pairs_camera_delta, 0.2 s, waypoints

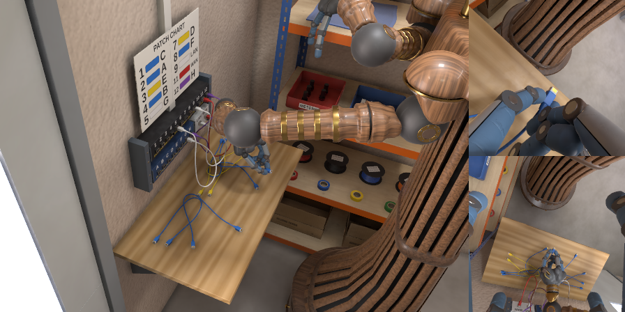R 349 -378 1455, 8 87 49, -71 40 -58, 195, tips 0 -110 179, 109 0 179, 0 109 179, -109 0 179. L 118 46 1655, 53 76 38, 76 -22 -61, 0, tips 0 -21 149, 14 -1 182, 0 24 105, -14 -1 182. Base. Camera 1254, 5 -75 -66

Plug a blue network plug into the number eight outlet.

R: position x=+0 y=+0 z=+0 rotation rx=+0.1 ry=+0.0 rz=+0.0 thumb thumb_x=+0 thumb_y=+0 thumb_z=+0 index index_x=+0 index_y=+0 index_z=+0 middle middle_x=+0 middle_y=+0 middle_z=+0 ring ring_x=+0 ring_y=+0 ring_z=+0 | L: position x=-1 y=-3 z=-8 rotation rx=+3.0 ry=-6.3 rz=-4.7 thumb thumb_x=+0 thumb_y=-5 thumb_z=-6 index index_x=-15 index_y=+0 index_z=-8 middle middle_x=+0 middle_y=+1 middle_z=+7 ring ring_x=+15 ring_y=+0 ring_z=-8 | base forward=+0 left=+0 turn_left=+0.0
